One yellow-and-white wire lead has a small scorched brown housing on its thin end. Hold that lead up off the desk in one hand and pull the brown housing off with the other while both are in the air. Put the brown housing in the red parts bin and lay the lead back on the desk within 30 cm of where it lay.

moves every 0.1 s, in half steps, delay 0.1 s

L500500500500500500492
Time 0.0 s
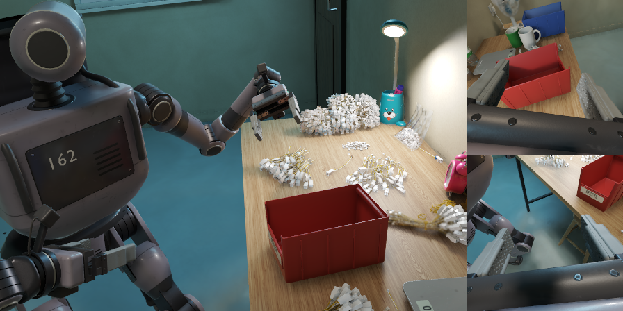C525 R432617409543540581590487458094e349636377 L516608502504530405408539508094e465642572

L502498494504500499500
L506494487509502499475
L511488476516504496500
L516484467524504497493
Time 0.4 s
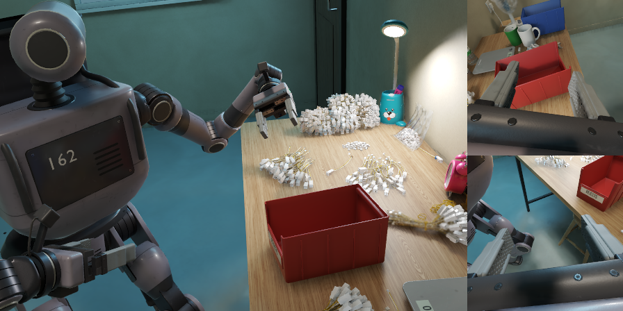C525 R432617409543540581590487458094e349636377 L517607500503534406409539511069e468640573

L517484465526502496500
L516490467527502494500
L516498474527504494500
L518502476527504494500
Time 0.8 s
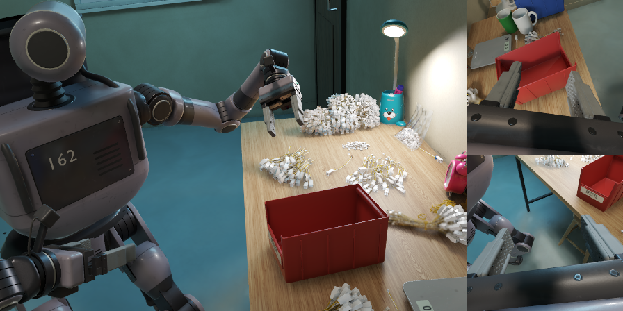C525 R432617409543540581590487458094e349636377 L521604493502553415411539522063e479625576

L514504481523502494500
L510504488516502495500
L506502494511518476500
L503500497506544447500
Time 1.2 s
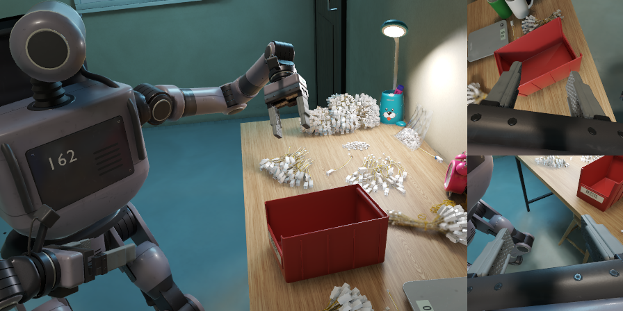C525 R432617409543540581590487458094e349636377 L523604489503566425414540531063e486611577

L500500500503562430500
L500500500502566425500
L500500500502566425500
L500500500503568423500
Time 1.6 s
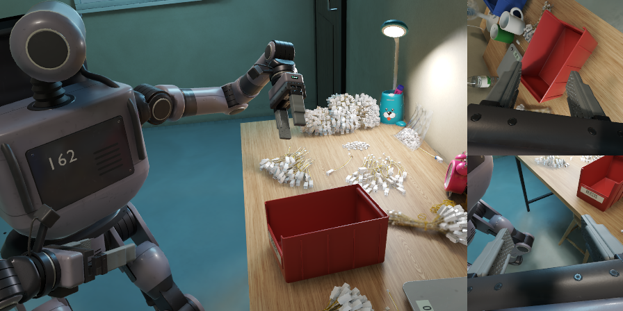C525 R432617409543540581590487458094e349636377 L524604489504566425467571562063e487611576

L500500500503568423500
L500500500504566426500
L500500500504566426500e500502500
L500500500502566425500
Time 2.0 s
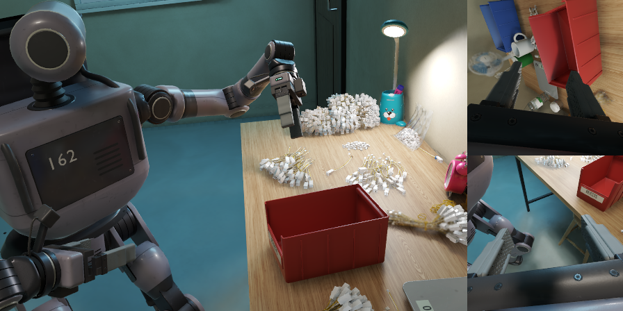C525 R432617409543540581590487458094e349636377 L524604489503566425542567561063e487613575

L500500500502566425500
L500500500504566426500
L500500500504566426500
L500498500503568423500
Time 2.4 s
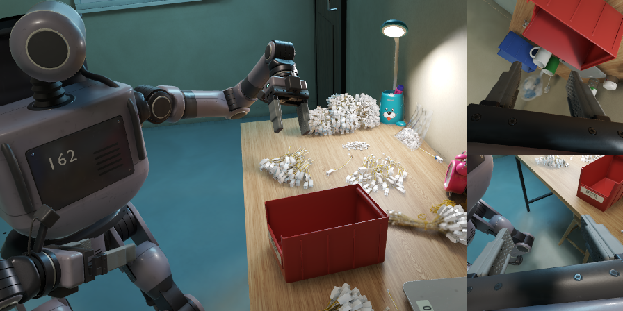C525 R432617409543540581590487458094e349636377 L524604489503567425593524526063e488614574

L500500500502566425500
L500500500503566423500e501504498
L504504501507550444500
L508510500515524473500
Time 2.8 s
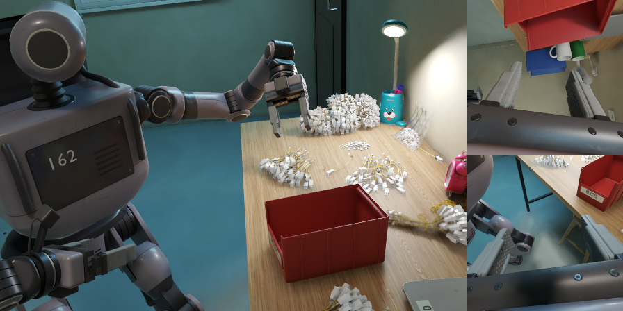C525 R432617409543540581590487458094e349636377 L524604489504567425593470477063e488616573

L513520500523506488500
L518526501529502488500
L523532507533502487500
L525536514535502488500
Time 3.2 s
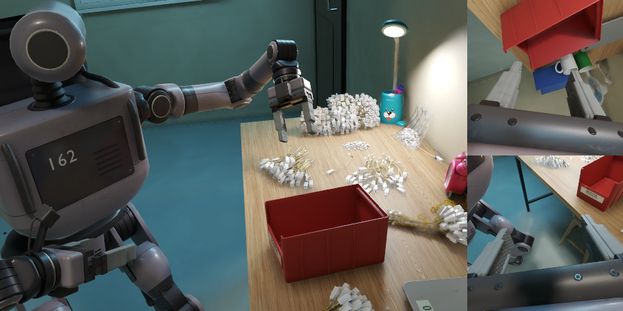C525 R432617409543540581590487458094e349636377 L527609489507579439586465464063e490606574

L525540522534502485500
L525542529534504485500
L525544533534504485500
L527542540534502485500
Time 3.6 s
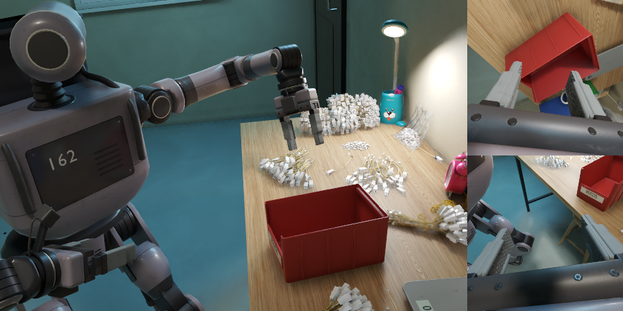C525 R432617409543540581590487458094e349636377 L533618495515591462582467453063e491590576

L530544547534504485500
L532544554534504483500
L532542558533504483500
L534540561533506483500
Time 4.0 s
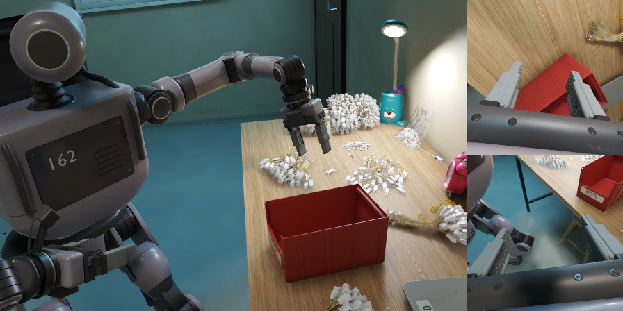C525 R432617409543540581590487458094e349636377 L539628506526596486577471443063e491586575

L534538565534506483500
L535536569534504483500
L536534574534504483500
L535532578534506483500
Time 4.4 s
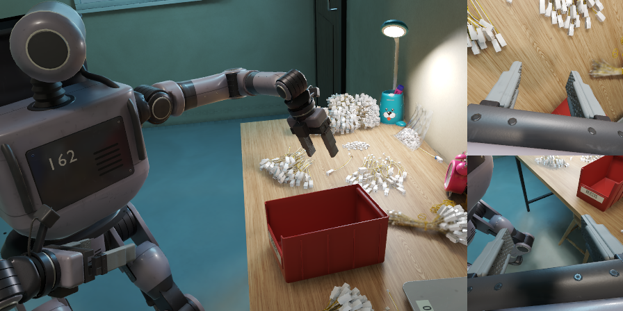C525 R432617409543540581590487458094e349636377 L547636520537592509571478433063e490599576

L534526580534506483500
L535524584534506483500
L535522584534504485500
L534520586536504486500
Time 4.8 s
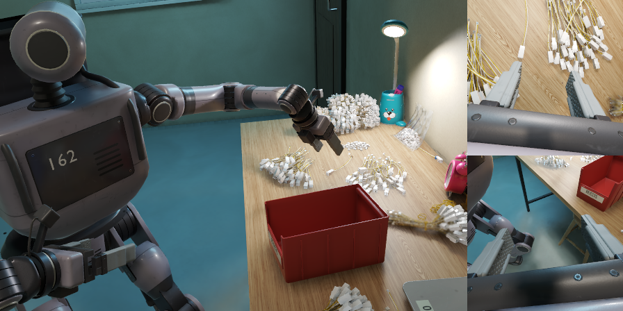C525 R432617409543540581590487458094e349636377 L555642539548582530566489426063e486610578

L528514573531506487500
L520510556522504490500
L512506535513502493500
hold
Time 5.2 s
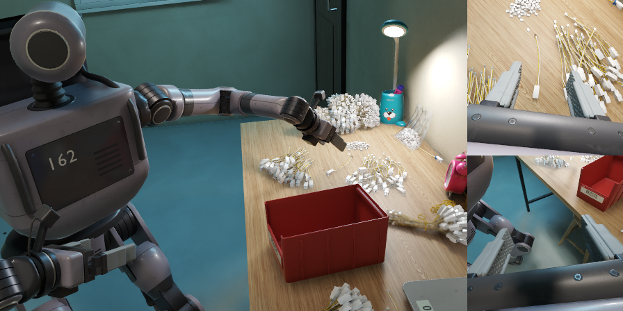C525 R432617409543540581590487458094e349636377 L560645553555571545563499423063e481614581

L502500501503500499500
hold
L500500500500500500493
L500510500
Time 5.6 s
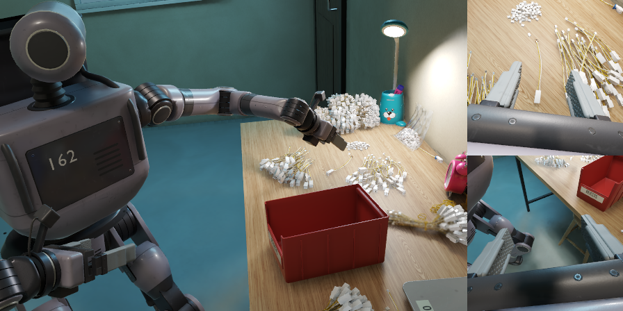C525 R432617409543540581590487458094e349636377 L560646554556569546563500422063e480614581

L498528499500500500479
L498552499e497500501
L498570499499498502480
L499568502
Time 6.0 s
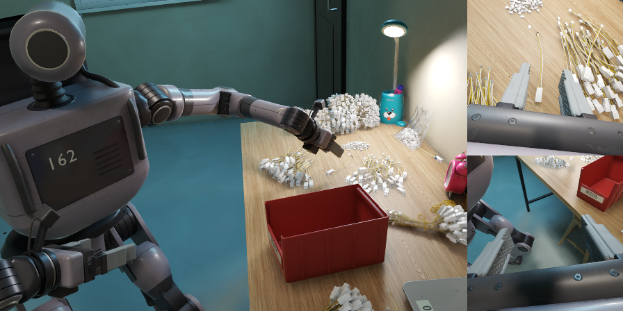C525 R432617409543540581590487458094e349636377 L560654554556569546563500423034e480614581

L500554500498500499500
L498534499
hold
hold
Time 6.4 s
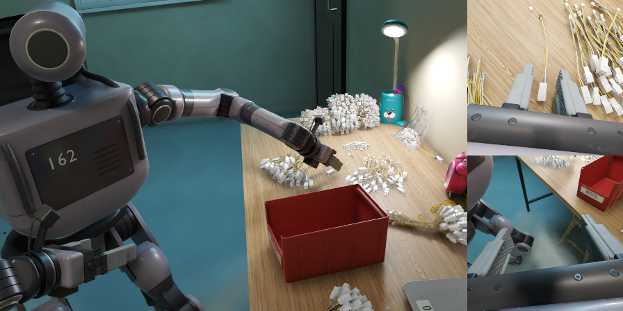C525 R432617409543540581590487458094e349636377 L560664554556569546564500423034e480616580

L500500500500500500493
L507504504
L514508510500500500487
L515510511
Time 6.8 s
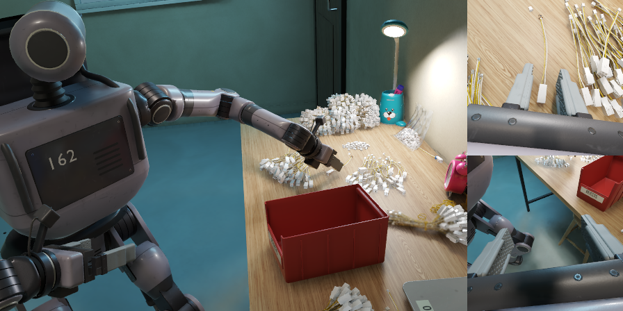C525 R432617409543540581590487458094e349636377 L561664555556569546564500423033e480616580

L514512510
L506514506
L502512501
L500506500
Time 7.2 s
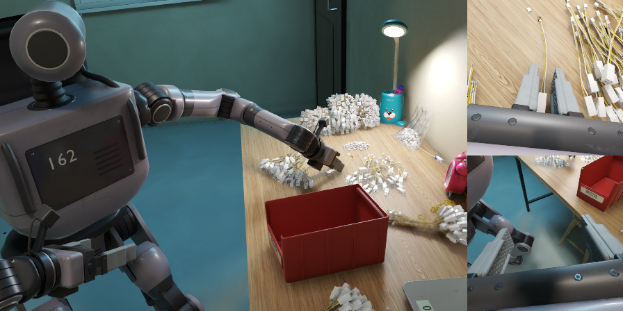C525 R432617409543540581590487458094e349636377 L563667557556569546564500423021e481616580

hold
hold
L500506500499500502479
hold
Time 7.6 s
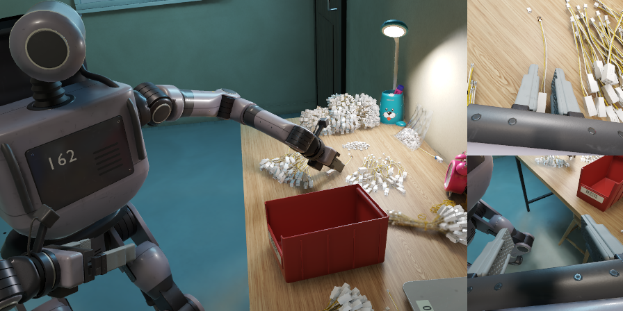C525 R432617409543540581590487458094e349636377 L563667557556569546564500423021e481616580

hold
hold
hold
hold
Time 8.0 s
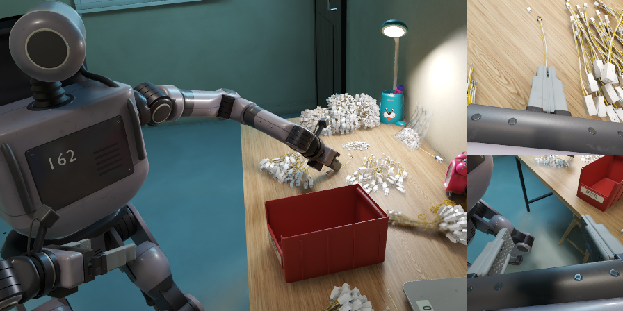C525 R432617409543540581590487458094e349636377 L563667556556569546563500423001e481616580

hold
hold
hold
hold
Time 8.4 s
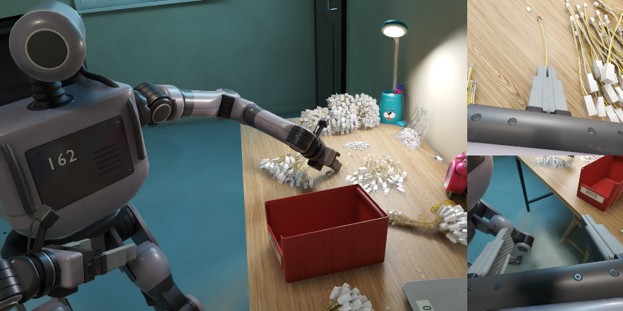C525 R432617409543540581590487458094e349636377 L563667556556569546564500423001e481616580

R510500501503504505500 L499494502
R520500502505508510494 L500478500
R530500505509512513500 L501456498
R538500505510514516489 L499444491499504497500
